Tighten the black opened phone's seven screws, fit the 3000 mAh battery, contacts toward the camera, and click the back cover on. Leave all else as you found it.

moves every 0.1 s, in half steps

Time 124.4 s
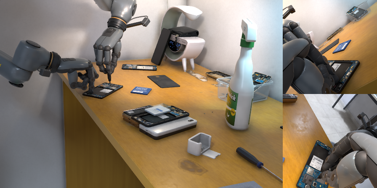C519 R474578536500600500446500416000t517538622i524554624m506555624r486543556e455496484 L461590521542588522422547458000t523456581i523461620m506456575r487460567e341535530

R500506502500546500500t500515495m500488494
R498506501500576502500t500516494i500495498m500487493 Li500502499
R498506501501596502500t501519493i500494498m500486493
R499506504501606502500t502522491i500492497m500485491e534518428
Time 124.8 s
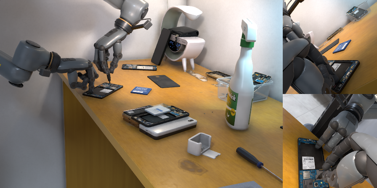C519 R473578536500600500409500459000t517538622i524554624m506556624r486543556e457498480 L461590521542588522422547458000t523456581i523461620m506456575r487460567e341535530

R501506504500610502500t502522491m500484491
R503506505500610502500
R503506503501610502500
R505506503501612502500
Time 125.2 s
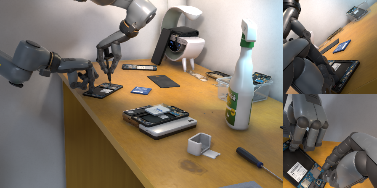C519 R473578537500600500407501537000t517538622i524554624m506556624r486543556e462504459 L461590521542588522422547458000t523456581i523461620m506456575r487460567e341535530

R507506504501612502500e498522387
R508506502502610500500
R506508501502606500500
R506508501502604500500
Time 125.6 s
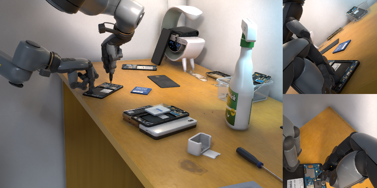C519 R475578538501600499462501592000t517538622i524554624m506556624r486543556e461508438 L461590521542588522422547458000t523456581i523461620m506456575r487460567e341535530

R506506501501602502500e452546443
R503506503501602502500
R503506503502606500500
R504506501502608499500
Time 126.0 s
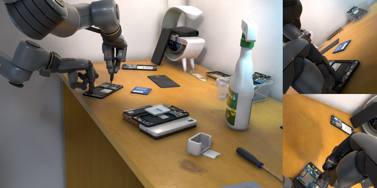C519 R475578538499600500536501593000t517538622i524554624m506556624r486543556e448520429 L461590521542588522422547458000t523456581i523461620m506456575r487460567e341535530

R502506499500610498500
R502504499500594500500
R502504500500554498500
hold
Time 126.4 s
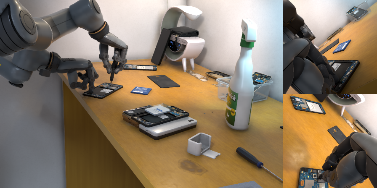C519 R476578538500600500579500562000t517538622i524554624m506556624r486543556e431531436 L461590521542588522422547458000t523456581i523461620m506456575r487460567e341535530

hold
hold
hold
hold
